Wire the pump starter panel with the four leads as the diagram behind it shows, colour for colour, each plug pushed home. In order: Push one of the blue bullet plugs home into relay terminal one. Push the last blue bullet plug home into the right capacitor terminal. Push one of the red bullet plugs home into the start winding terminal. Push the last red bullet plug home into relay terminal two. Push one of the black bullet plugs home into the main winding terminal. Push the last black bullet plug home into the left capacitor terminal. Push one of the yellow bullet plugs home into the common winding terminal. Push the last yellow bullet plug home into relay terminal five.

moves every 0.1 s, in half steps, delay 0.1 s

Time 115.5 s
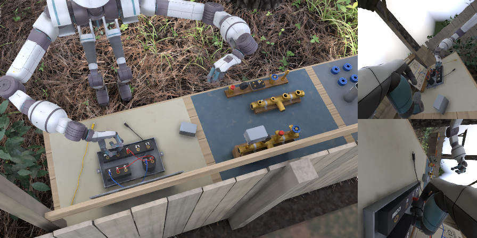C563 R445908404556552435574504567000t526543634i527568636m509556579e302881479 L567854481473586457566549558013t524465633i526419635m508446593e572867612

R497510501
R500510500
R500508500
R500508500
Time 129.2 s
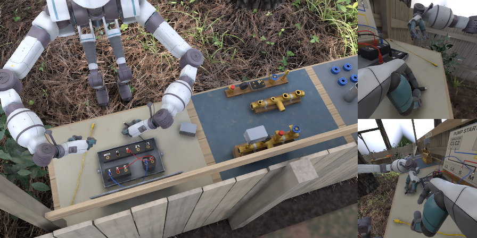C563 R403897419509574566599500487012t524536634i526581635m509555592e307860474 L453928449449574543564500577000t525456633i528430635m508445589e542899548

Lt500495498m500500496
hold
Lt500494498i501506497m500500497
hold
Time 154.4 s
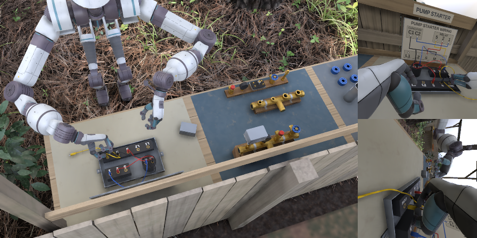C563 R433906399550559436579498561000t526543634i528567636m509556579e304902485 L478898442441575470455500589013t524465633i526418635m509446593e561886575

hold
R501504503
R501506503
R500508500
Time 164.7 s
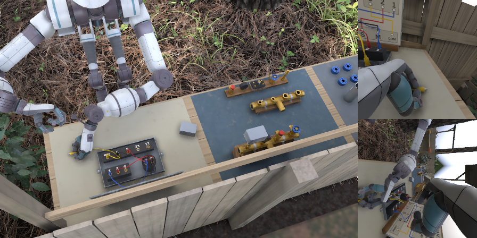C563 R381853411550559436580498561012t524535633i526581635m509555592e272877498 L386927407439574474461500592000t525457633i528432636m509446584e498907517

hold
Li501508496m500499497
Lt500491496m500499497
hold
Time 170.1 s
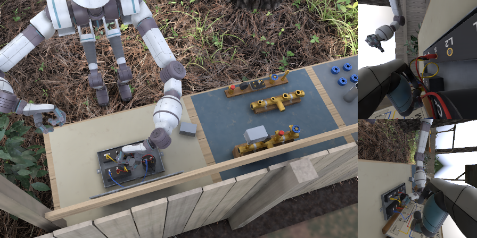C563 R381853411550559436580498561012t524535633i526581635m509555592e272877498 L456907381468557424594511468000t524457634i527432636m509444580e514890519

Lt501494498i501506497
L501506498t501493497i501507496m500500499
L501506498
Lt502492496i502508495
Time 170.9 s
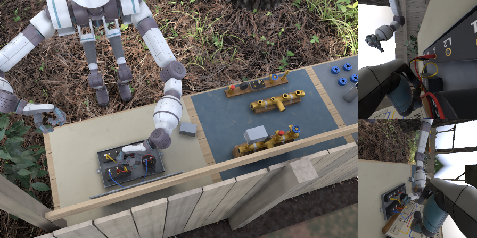C563 R381853411550559436580498561012t524535633i526581635m509555592e272877498 L456908381468557424594511468000t524457633i528432636m509444579e514890519

L504508497t504474485i505525482
L504510497t505473484
L504512497i506526481m500500499
L505516498
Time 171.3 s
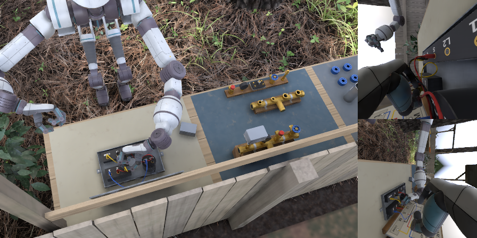C563 R381853411550559436580498561012t524535633i526581635m509555592e272877498 L456908380468557424594511468000t523455633i527431637m509444580e514890519

L505518498
L503520499
L503522499
L504522497
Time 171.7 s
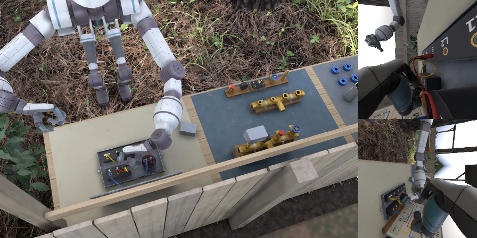C563 R381853411550559436580498561012t524535633i526581635m509555592e272877498 L456909380468556424594511468000t523455633i527431637m509444579e514891519

L504524497
hold
hold
hold
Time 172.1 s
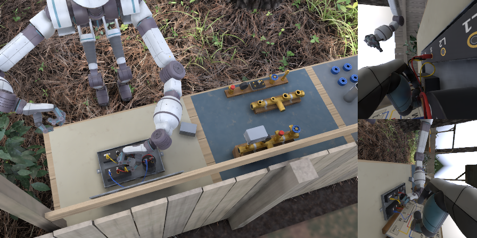C563 R381853411550559436580498561012t524535633i526581635m509555592e272877498 L457910381468556424594511468000t522455633i527431637m509444579e514892519

hold
hold
L504518497
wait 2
L504514497t505477487i505524483m500500501
L501510498t504489494i503511491m500501506
L501504498t502504500i500494497m500500507
L502502501t501510502i498488498m500502510
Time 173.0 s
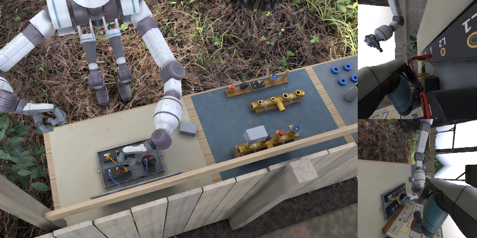C563 R381853411550559436580498561012t524535633i526581635m509555592e272877498 L456910381468557424594511468000t523455633i528431637m509445582e514892519

L501500503t502512502i498487499m500501509
Lt501510500i498489500
Lt501507499
L503498504i499497500
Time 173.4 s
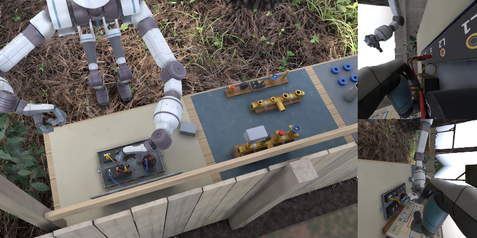C563 R381853411550559436580498561012t524535633i526581635m509555592e272877498 L457910381468557424594511468015t524466633i526416635m509446592e514892519

L511490525t500498499i500501500
L523476554t500492499i501506499m500500497e561504543
L536454579t500489498i501509498m500501496e584500563
L541436594t500502501i500500501m500500501e588492572
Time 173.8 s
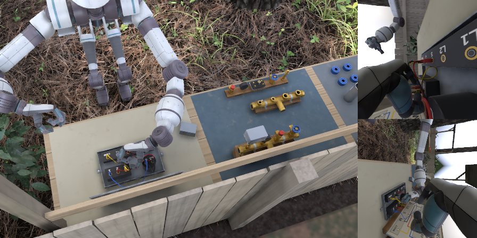C563 R381853410550559437579498561012t524535633i526581635m509555592e272877498 L459907388468557424594510469011t524463632i526419634m509446591e525892527

L540422596t500505501i500498501e583484569
L535418588t500502500i500501500m500499501e572476561
L527430567t500501501i500500501m500499501
L519446545t500499500i500501500
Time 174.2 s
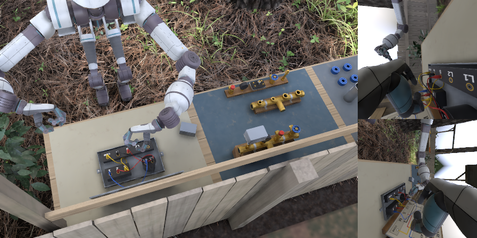C563 R381853411550559437579498561012t524535633i526581635m509555592e272877498 L467891406469556424594510469011t524464633i526420634m509446592e540888540

L509470521t500501501i500498501m500500501
L505486507
hold
hold
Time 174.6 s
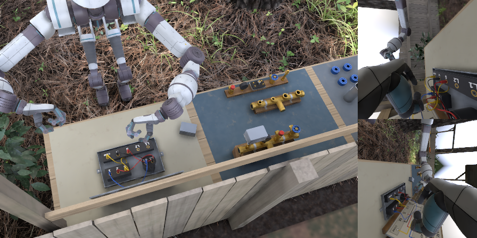C563 R381853411550559437580498561012t524535633i526581635m509555592e272877498 L469885411468557424594511468012t524465634i526419635m509445593e542887542

hold
hold
hold
hold
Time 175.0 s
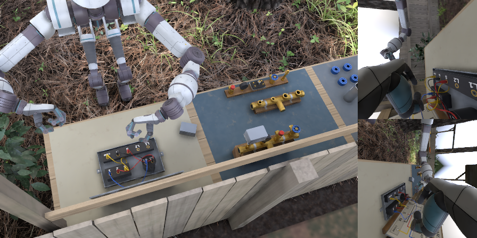C563 R381853411550559436580498561012t524535633i526581635m509555592e272877498 L469885411468557424594511468012t524465634i526419635m509445593e542887542

hold
hold
hold
hold
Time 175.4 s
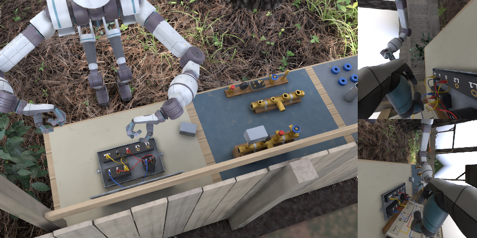C563 R381853411550559436580498561012t524535633i526581635m509555592e272877498 L469885410468557424594511468012t524465634i526419635m509445593e542887542

done
